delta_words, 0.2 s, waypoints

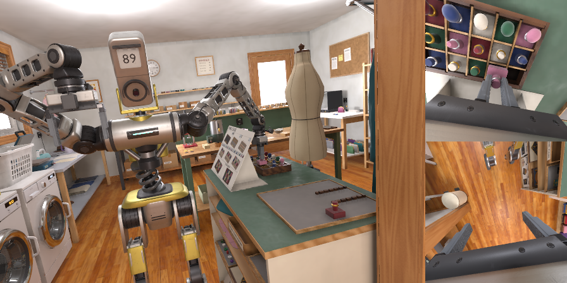R -360 61 656, 0 100 0, 97 0 23, 110. L 232 357 1362, 0 100 -1, 23 -1 -97, 20. Base. Camera 447, -2 17 98, 99 12 0

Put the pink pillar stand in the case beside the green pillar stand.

R away 1 L down 5 away 1 close 20 B500500500
